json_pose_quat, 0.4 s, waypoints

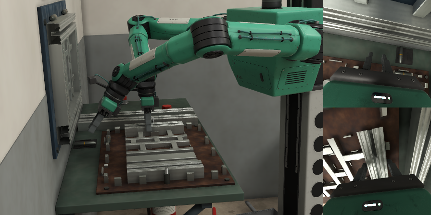R 483 -188 33, 0 0 -100, -31 -95 0, 62. L 736 -54 100, 56 -18 -81, -31 -95 0, 28. Base. Camera 1105 1434 563, -37 -89 -26, -92 40 -4
{"right": {"position": [0.483, -0.188, 0.033], "rotation": [0.001, -0.988, 0.156, 0.002], "gripper": 0.062}, "left": {"position": [0.736, -0.054, 0.100], "rotation": [0.047, 0.940, -0.148, 0.303], "gripper": 0.028}, "base": [0.000, 0.000, 0.000]}

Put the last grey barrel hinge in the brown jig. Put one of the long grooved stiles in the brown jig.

{"right": {"position": [0.484, -0.226, 0.081], "rotation": [-0.003, -0.987, 0.161, 0.001]}, "left": {"position": [0.716, -0.132, 0.094]}}
